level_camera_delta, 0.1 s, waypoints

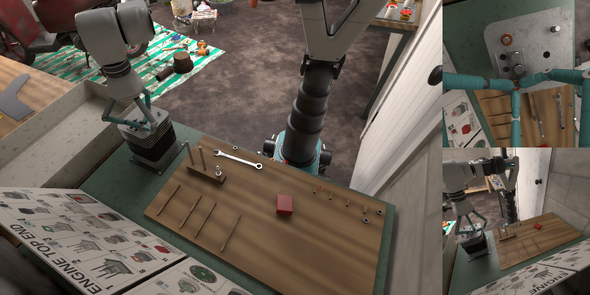R -254 505 475, -1 100 0, 95 1 32, 10, tips 0 -11 165, 11 5 167, -10 5 167. Base. Camera 662, -6 78 62, 100 7 0

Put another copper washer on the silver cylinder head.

R502501500501500499490t500504499i495496497m506497497 B500500500
